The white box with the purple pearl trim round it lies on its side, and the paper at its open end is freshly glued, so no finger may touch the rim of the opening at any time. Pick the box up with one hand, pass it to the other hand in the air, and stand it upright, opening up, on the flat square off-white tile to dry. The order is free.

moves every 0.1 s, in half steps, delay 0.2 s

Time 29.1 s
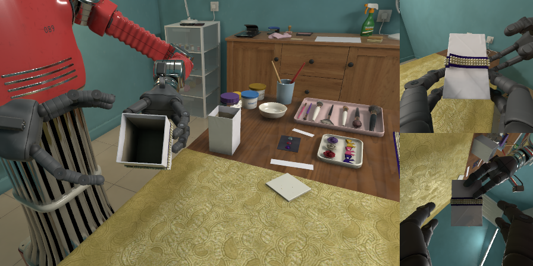C528 R456554348590534527508425565116t518434647i518566647m482566647r482434646e326524305 L475562362495524403400492503066t518541647i518459647m482459646r482541646e475558500

hold
hold
R497494502
hold
hold
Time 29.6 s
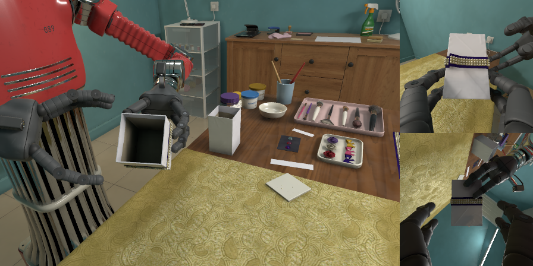C528 R456554348590534527508425565116t518434647i518566647m482566647r482434646e326524305 L475562362495524403400492503066t518541647i518459647m482459646r482541646e474558500

hold
R509500504t500504500i500497500m500497500r500504500
R520504509502502499500t500505500i500495500m500495500r500506500
R532508513t500505500
R539512513503500501500i500496500m500496500r500505500
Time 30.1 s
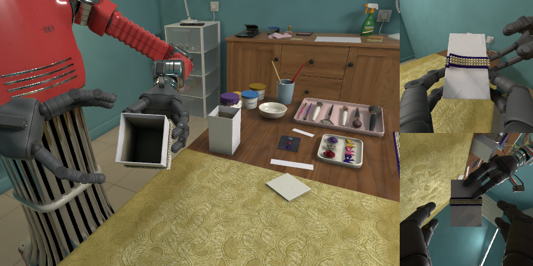C528 R457554348590534527508425565113t518436647i518565647m482565647r482436646e327524305 L475562362495524403400492503066t518541647i518459647m482459646r482541646e474558500

R545514514i500496500m500496500r500506500
R543514515t500501500i500495500m500495500
R531510511t500502500i500495500m500495500r500506500
R519504507t500503500i500495500m500495500r500506500
Rt500504500i500495500m500495500r500506500
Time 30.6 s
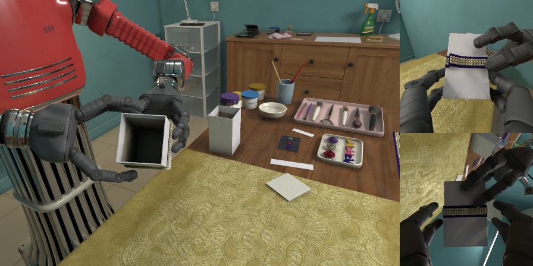C528 R468558352590533528509424564102t518440647i518559647m482559647r482444646e338532305 L475562362495524403400492503066t518541647i518459647m482459646r482541646e474558500

Rt500504500i500495500m500495500r500506500
Rt500504500i500495500m500495500r500506500
Rt500504500i500495500m500495500r500506500
Rt500504500i500495500m500495500r500506500
Rt500504500i500495500m500495500r500500501
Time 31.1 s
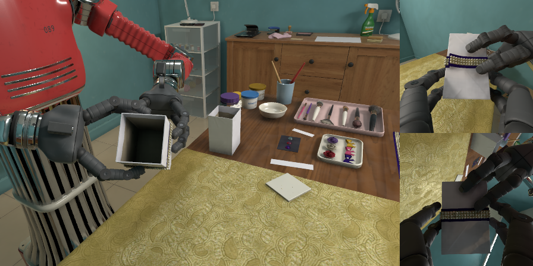C528 R470558352590533528509424564089t518446647i518551647m482551647r482452646e341534305 L475562361495524403400492503066t518541647i518459647m482459646r482541646e474558500

Rt500504500i500495500m500495500r500499500
Rt500504500i500495500m500495500
Rt500504500i500495500m500495500
Rt500499500i500495500m500495500
Rm500501500
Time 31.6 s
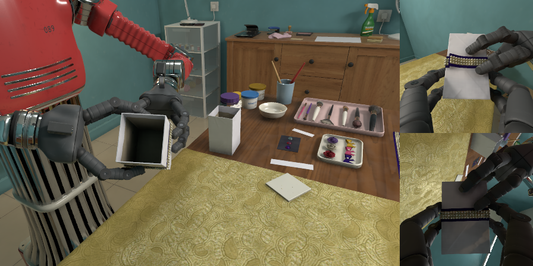C528 R470558353590533528509424564079t518451647i518546647m482544647r482452646e341534305 L475562361495524403400492503066t518541647i518459647m482459646r482541646e474558500

Rm500501500
Ri500495500
hold
hold
hold
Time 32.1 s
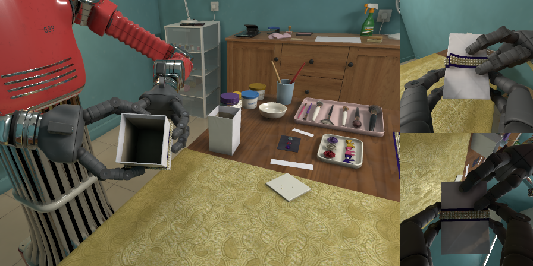C528 R470558353590533528509423564080t518449647i518546647m482544647r482451646e341534305 L475562361495524403400492503066t518541647i518459647m482459646r482541646e474558500

hold
hold
Rt500505500m500496500r500505500
Rt500509500i500490499m500490499r500511500
Rt500513500i500484499m500484499r500516500
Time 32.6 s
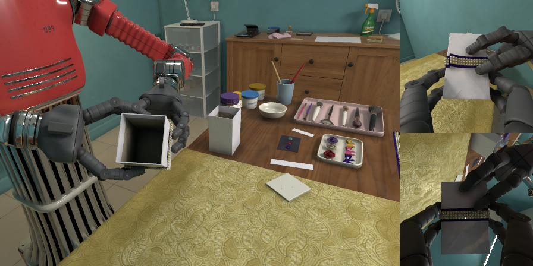C528 R470558353590533528509423564080t518449647i518546647m482544647r482451646e341534305 L475562361495524403400492503066t518541647i518459647m482459646r482541646e474558500

Rr500516500
Rt500511499r500515499
Rm500485498r500515499
Ri500484498
Lt500495499i500508499m500508499r500492499
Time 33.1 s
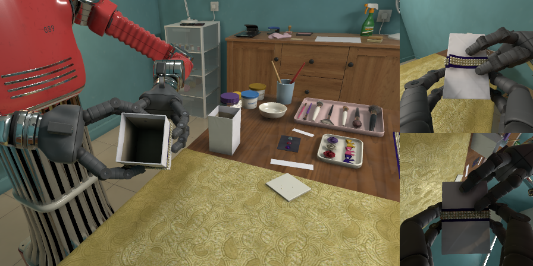C528 R470559352590533528509424564076t518453647i518545647m482543647r482454647e341534305 L475562361495524403400492503066t518541647i518459647m482459646r482541646e474558500

L499496503t500499500i500501500m500501500r500499500
Lt500501500i500499500m500499500r500501500
Rt500511500i500483499m500484498r500516499
Lt500501500i500499500m500499500r500501500
Li500499500m500499500
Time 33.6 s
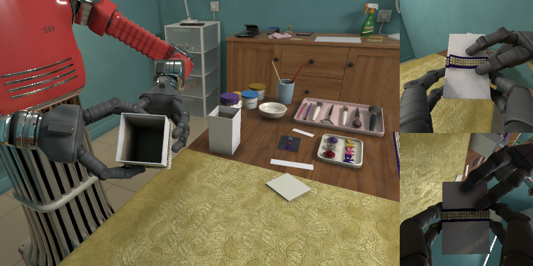C528 R470558353590533528509424564075t518454646i518545646m482542646r482454646e341534305 L475562362495524403400492503069t518543647i518458647m482458646r482543646e474558500

Lt500504500i500496500m500496500r500503500
Lt500508500i500493500m500493500r500508500
L498496508t500510500i500490500m500490500r500510500
L499492522t500510500i500489500m500489500r500511500
L500488540t500510500i500488500m500488500r500511500
L500482564t500511500i500489500m500489500r500510500
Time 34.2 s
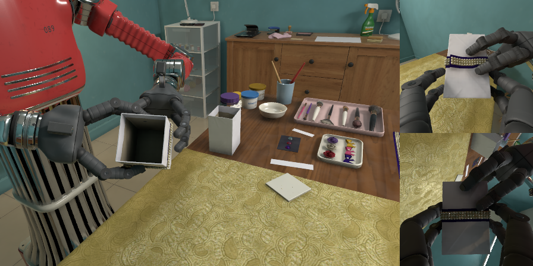C528 R470559352590533528509424564074t519454646i518544647m482542646r482454647e341534305 L475562362495524403400492503084t518551647i518451647m482451647r482550647e475558501

R505496504 L498478582m500492500
R520496509499500498500 L498476594t500504500
R541498517494498499500 L493478594t500500499e494460596
R567502524488496496500 L488480590t500499500
R586506531480492494500 L483486575
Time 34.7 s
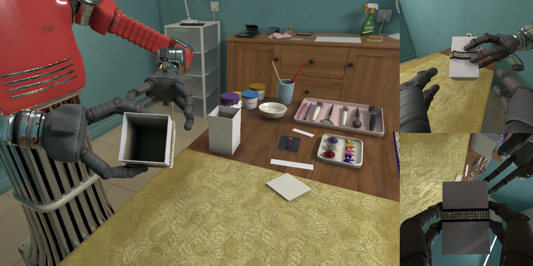C528 R472558353590533528508424564074t519454646i518544647m482542646r482454647e343535306 L475557380495524403400492503111t518564647i518437647m482437647r482563647e474554518

R595510534474488493500 L478492547
R595512534470486493500 L480498520
R587514533470486493500 L489500505
R580514530469486491500 L496496500
R576516527469484491500
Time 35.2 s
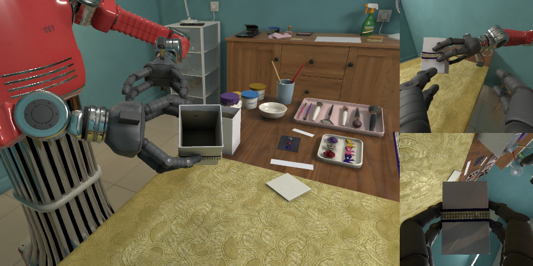C528 R495561361589534529498438578073t519454646i518544647m482542646r482454647e368539310 L471555396495524403400492503111t518564647i518437647m482437647r482563647e471548535

R574516527469484491500
R574518527467486493500
R572522528467486493500
R571524526469486491500
R571530526469486491500
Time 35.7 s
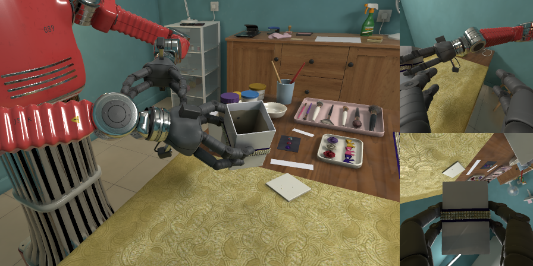C528 R515566368588536532483461591073t519454646i518544647m482542646r482455647e390532318 L471555396495524403400492503111t518563647i518437647m482437647r482563647e471548535

R571538526470486493500
R568544525472486494500 L498498501
R561552521478490495500
R546552516485494495500
R523540509
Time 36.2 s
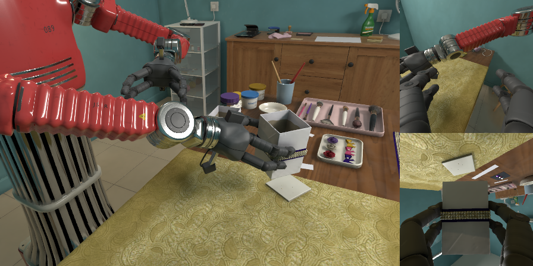C528 R537577376586539533467493594073t519454646i518544647m482542646r482455647e413522336 L471555396495524403400492503111t518563647i518437647m482437647r482563647e471548535

R507526503
R500510500498502501500
hold
hold
hold
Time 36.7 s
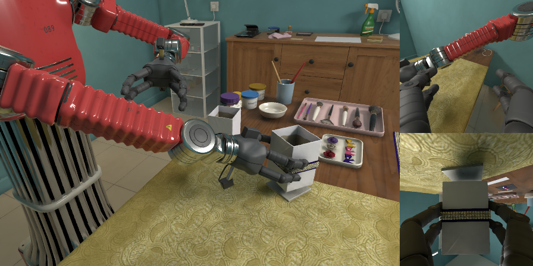C528 R543587378586540533464500593073t519454646i518544647m482542646r482455647e421525348 L471555396495524403400492503111t518563647i518437647m482437647r482563647e471548535

hold
hold
R498500501
R498504501
R497508502499500498500
R496508500
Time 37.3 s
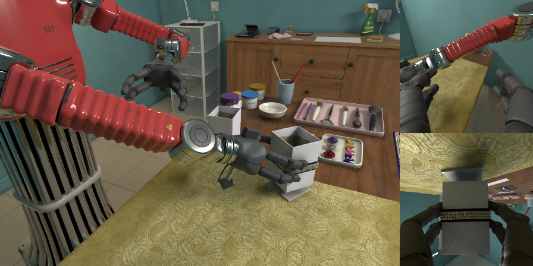C528 R543588378586540532464500593073t519454647i518544647m482542646r482455647e421525348 L471555396495524403400492503111t518563647i518437647m482437647r482563647e471548535

R497508499
R500506500
R498508501
R497508499
R498508501
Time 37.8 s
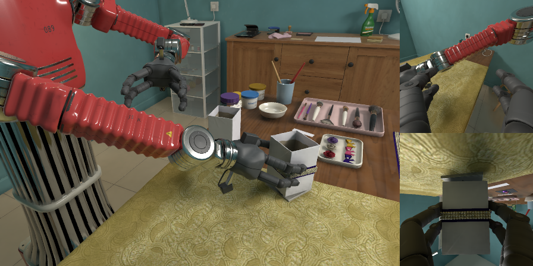C528 R543591378586540532464501593073t519454646i518544647m482542646r482455647e420528349 L471555396495524403400492503111t518563647i518437647m482437647r482563647e471548535

R498506501
R498506501499500498500
R498496501500500500500
hold
hold
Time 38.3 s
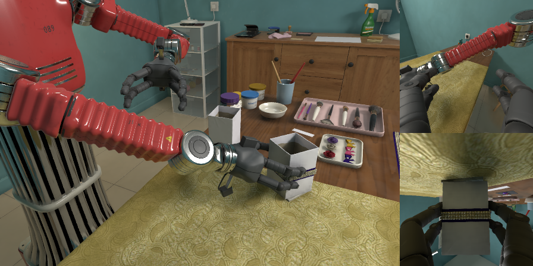C528 R543592378586539532464501593073t518454647i518543647m482542646r482455647e420531350 L471555396495524403400492503111t518563647i518437647m482437647r482563647e471548535

hold
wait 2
Rt500511499i500484498
R497496499t500506501i500489500m500489500r500511500
Rt500491503i500507503m500507503r500494503
R497498499t500477501i500525501m500522502r500477501
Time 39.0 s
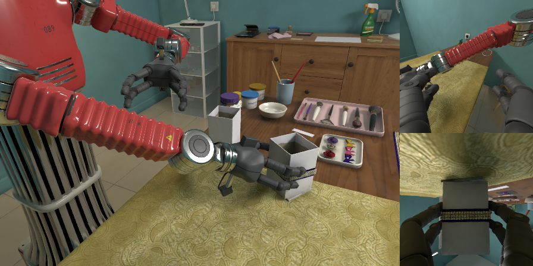C528 R543592378586540532464501593072t518455646i518543647m482542646r482455647e420530350 L471555396495524403400492503111t518563647i518437647m482437647r482563647e471548535

Rt500474499i500530499m500527500r500472499
Ri500524497m500526497
Ri500511498m500514498r500490498
Rt500497499i500503499
Rm500501500
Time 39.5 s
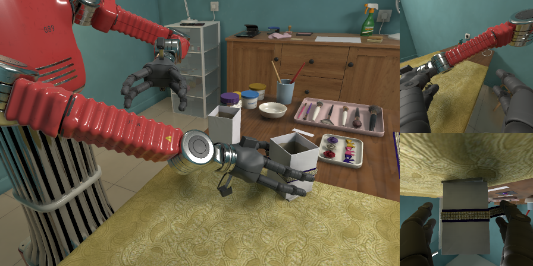C528 R543592378586540532464501593126t518428647i518573647m482571647r482427647e420530350 L471555396495524403400492503111t518563647i518437647m482437647r482563647e471548535

R497496499t500499500
R494496499
R485496495
R470496490
R448492481
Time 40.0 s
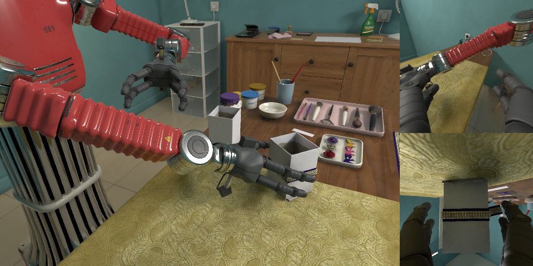C528 R542592378586540532464501593126t518426647i518574647m482574647r482426647e420530349 L471555396495524403400492503111t518563647i518437647m482437647r482563647e471548535

R429482474
R420466470
R421450472
R434440478
R448436481
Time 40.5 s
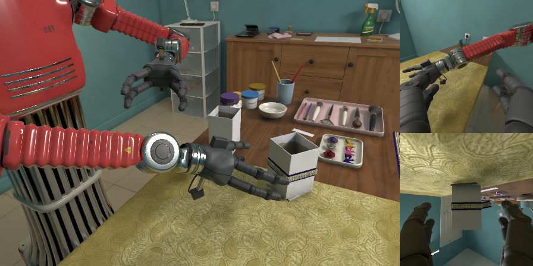C528 R526587371586540532465501594126t518426647i518574647m482574647r482426647e404536330 L471555396495524403400492504111t518563647i518437647m482437647r482563647e471548535

R466446491
R482466497500500500500
R493482500
R497490499
hold
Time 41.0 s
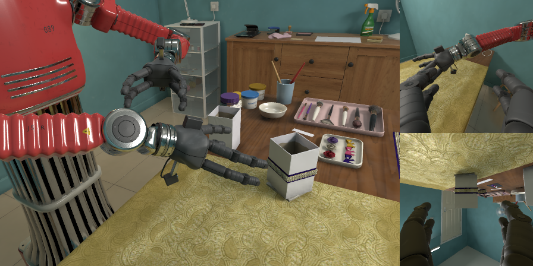C528 R516575368586540531465501594126t518426647i518574647m482574647r482426647e391531319 L471555396495524403400492503111t518563647i518437647m482437647r482563647e471548535

hold
hold
hold
hold
hold
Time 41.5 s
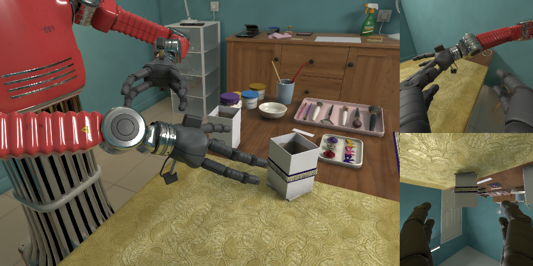C528 R516574368586540532465501594126t518426647i518574647m482574647r482426647e391531318 L471555396495524403400492503111t518563647i518437647m482437647r482563647e471548535

hold
hold
hold
hold
hold
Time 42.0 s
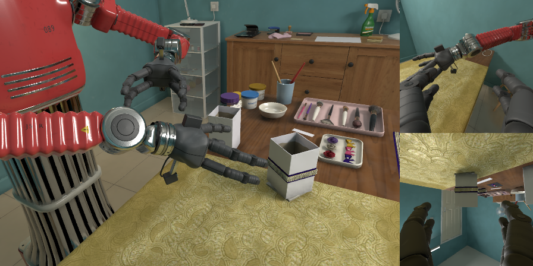C528 R516574368586540532465501594126t518426647i518574647m482574647r482426647e391531318 L471555396495524403400492503111t518563647i518437647m482437647r482563647e471548535

done
